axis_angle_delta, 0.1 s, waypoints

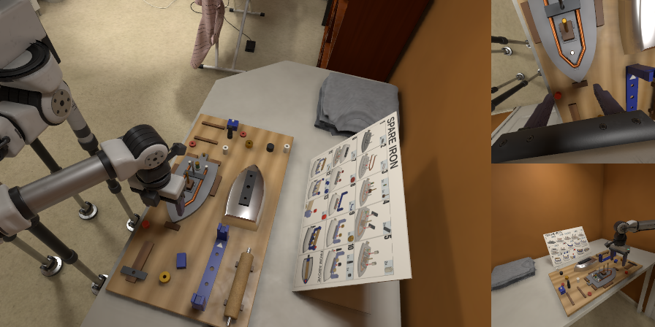R 549 -82 100, 1 0 -100, 100 -1 1, 74. Base. Camera 786 -374 752, -10 59 -80, 96 27 7

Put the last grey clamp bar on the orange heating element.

position: -0.9 -7.3 0.0; rotation: -0.92 0.29 -0.27 0.2; gripper: 7.5
base: 0.0 0.0 0.0
